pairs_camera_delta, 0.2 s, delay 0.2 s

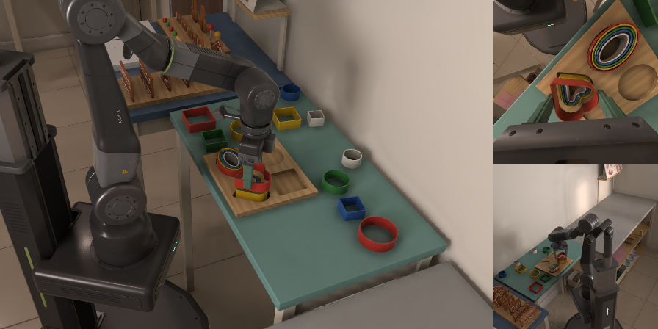R 15 18 1245, -4 77 64, 27 -60 75, 77. Base. Camera 877, 4 -77 -64

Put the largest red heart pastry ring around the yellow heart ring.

position x=-1 y=+4 z=+4 grip=-8
